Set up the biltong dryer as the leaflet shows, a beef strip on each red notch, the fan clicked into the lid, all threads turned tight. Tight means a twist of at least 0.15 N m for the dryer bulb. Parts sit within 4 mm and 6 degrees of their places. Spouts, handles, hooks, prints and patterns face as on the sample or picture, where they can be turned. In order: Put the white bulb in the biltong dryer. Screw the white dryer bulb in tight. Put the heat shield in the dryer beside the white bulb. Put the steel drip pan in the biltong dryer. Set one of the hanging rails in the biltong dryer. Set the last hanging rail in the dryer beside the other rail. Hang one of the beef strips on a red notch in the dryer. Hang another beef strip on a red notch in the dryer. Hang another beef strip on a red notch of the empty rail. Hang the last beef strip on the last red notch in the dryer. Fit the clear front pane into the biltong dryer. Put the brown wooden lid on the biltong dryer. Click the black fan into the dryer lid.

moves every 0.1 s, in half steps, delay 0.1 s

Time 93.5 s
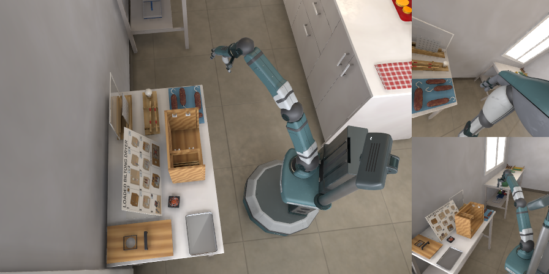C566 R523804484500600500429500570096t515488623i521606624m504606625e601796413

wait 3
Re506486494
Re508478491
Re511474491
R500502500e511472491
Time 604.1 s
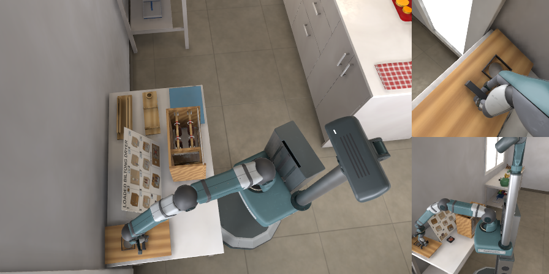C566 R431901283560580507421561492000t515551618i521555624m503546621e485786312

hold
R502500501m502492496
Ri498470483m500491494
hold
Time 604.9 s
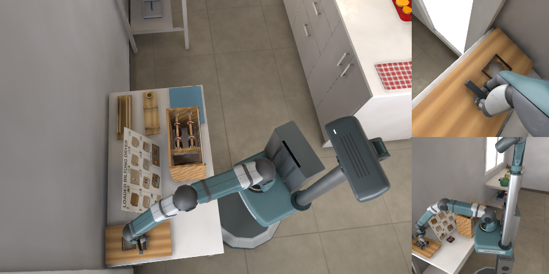C566 R431902283560580507421561492000t517552618i521556624m506546622e485786312

R500474500
R500460500
R500452500
R498454499
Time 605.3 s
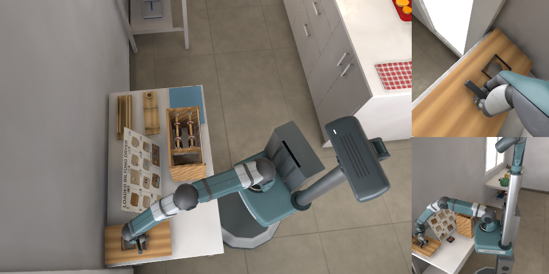C566 R431896283560580507421560492000t517552619i521556624m506546622e486782312

R500466500
R500482500
hold
hold
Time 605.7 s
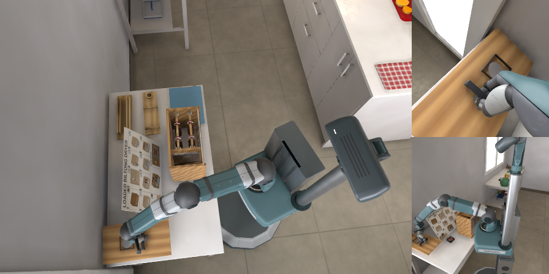C566 R431890283560580507421561492000t517552618i521556624m506546622e487777313

R500498500499500502500
hold
hold
R511484502
R525468502
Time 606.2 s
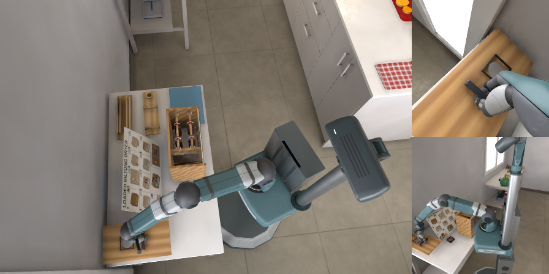C566 R432890283560580506421560492000t517552618i521556624m506546622e488775313

R541448503499498502500t505530478
R554438505
R556432506499496502500
R559430505500496500500
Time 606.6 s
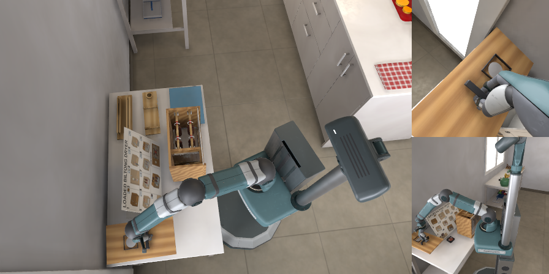C566 R439881284560580507420560491000t516552618i521556624m506546622e492764313

R559430505
R559432505500496500500
R559430505500496500500
R558426507500496500500
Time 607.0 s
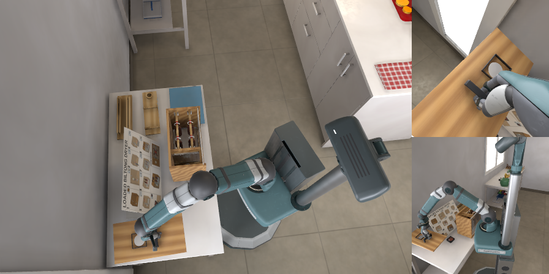C566 R452867285559580508421560489000t516552618i521556624m506546622e503748315

R554420509
R551416510500498500500
R544408513501498498500
R539402516
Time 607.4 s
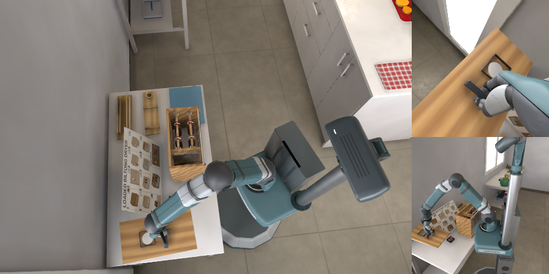C566 R464851287559580509421559487000t516552618i521556624m506546622e516734320

R533400529500504500500
R529406548500510500500
R523426575500520500500
R518450596500528500500
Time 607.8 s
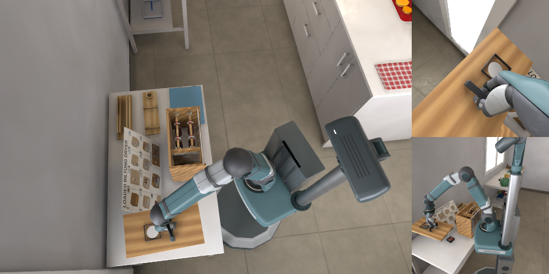C566 R472831293559580508420560489000t516552618i521556624m506546622e531723328

R512474609500534500500
R511488615501538498500
R509492616501540498500
R509494616500542500500
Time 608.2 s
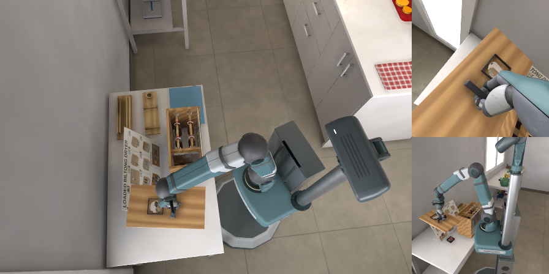C566 R475824315559580493420560508000t516552618i521556624m506546622e541719338

R512496616500544500500
R515498615500546500500
R519500613500548500500
R522502612499550502500
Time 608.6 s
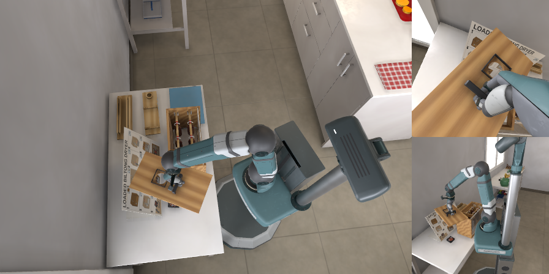C566 R478823341554580472429560537000t516552618i521556624m506546622e548717345

R526506610499552502500
R529508608499552502500
R533512603499554502500
R537514601499554502500
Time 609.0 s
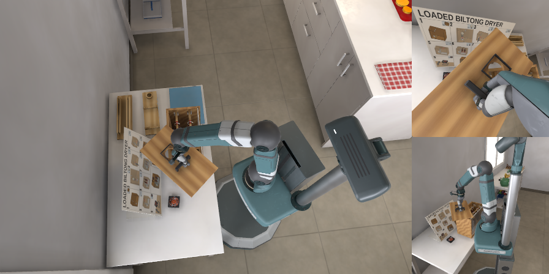C566 R484825363539580454448560560000t516552618i521556624m506546622e551717348

R540516599499556502500
R543518595499556502500t506530478
R543520588499552502500
R539518576501546503500
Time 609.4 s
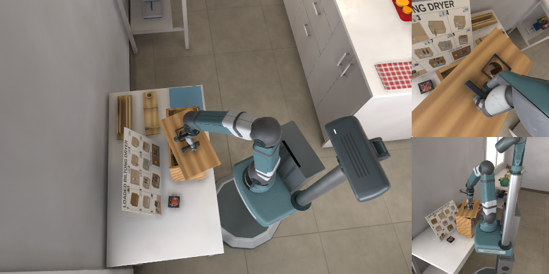C566 R491828380521580443473560575000t516552618i521556624m506546622e551717351

R530512556501534503500
R519508537500522500500
R508504520500512500500
hold
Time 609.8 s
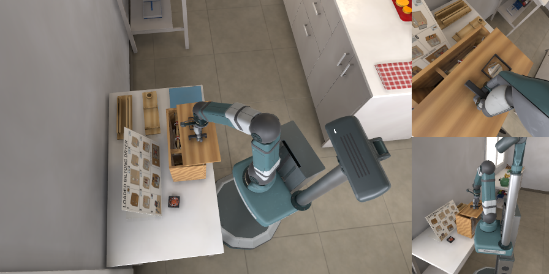C566 R497832393505580440494560579000t516552618i521556624m506546622e551717355

hold
hold
R484500499
R466504497
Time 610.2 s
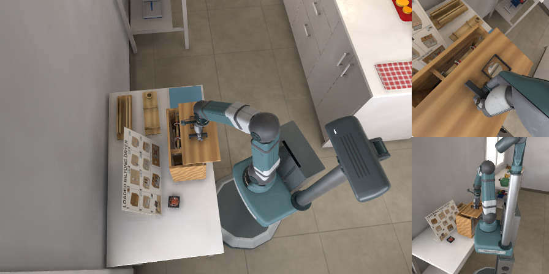C566 R497832393504580440494560580000t516552618i521556624m506546622e550717355

R448508495
R438510493502500501500
R440512494
R448514495
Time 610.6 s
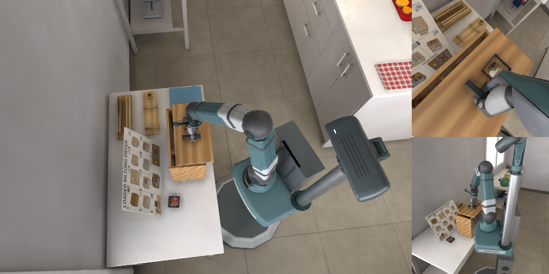C566 R485834392505580440494560580000t516552618i521556624m506546622e542720359

R471516497
R491518499
R500516500
R500512500
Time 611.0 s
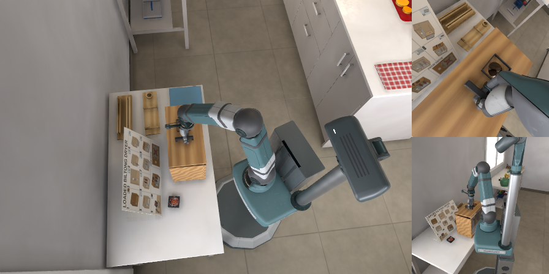C566 R480838391505580440494560580000t516552618i521556624m506546622e538721361

R500512500
R500512500
R502510501
R502508501
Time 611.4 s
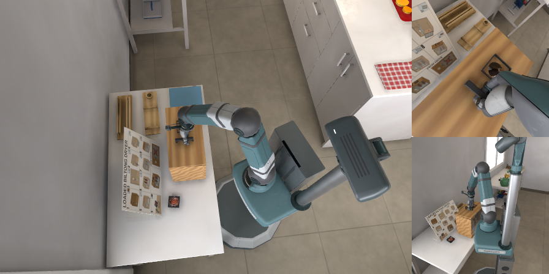C566 R480841391504580440494560580000t516552618i521556624m506546622e536722362

R500504500
hold
Ri497471484
Rt506531478
R500500500t504524485i498477489m499493496
Rt501509496i499492497m500498499
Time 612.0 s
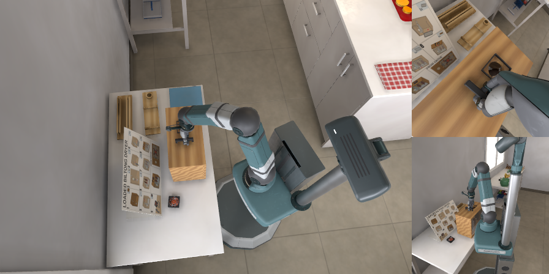C566 R480842391504580440494560580000t517552618i522556624m506546622e536722362

Rt500499500i499501500m500501500
Rt499497500i500503500m500503500
Rt499495500i500505500m500505500
Rt498483504i500514501m500518502
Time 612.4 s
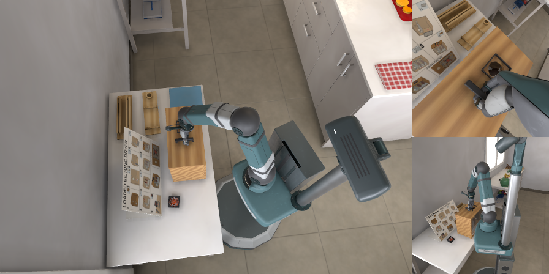C566 R480842391504580440494560580000t517551619i522557624m506547622e536722362

Rt498480505i500517501m500522503
Rt498480506i499519502m498522504
Rt499488503i499519502m498519504
Ri498518503m497518505
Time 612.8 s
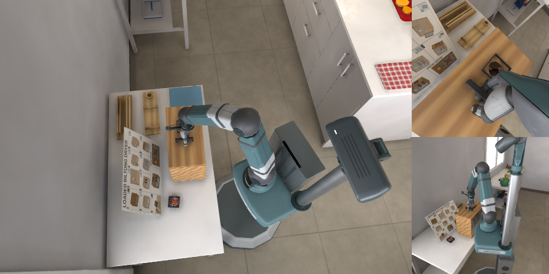C566 R480841391504580441494560580016t515531623i521565623m505560622e537722362

R502510504t500497501i499518503m497518505
R502508508i499518503m497519505
R502506511t500499500i500518502m497519504
R500504514i500518502m498517504
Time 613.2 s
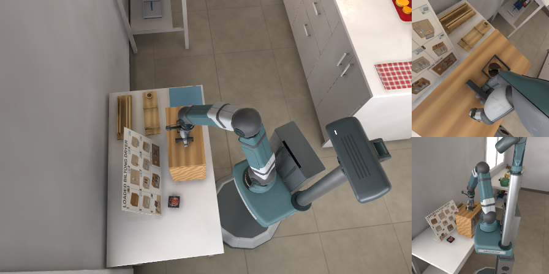C566 R480840392504581441493559580025t515527625i520569624m503566624e537722362

R500502514i501517502
R500502514i501516502
R498500513
R498500511i501513501m500507502
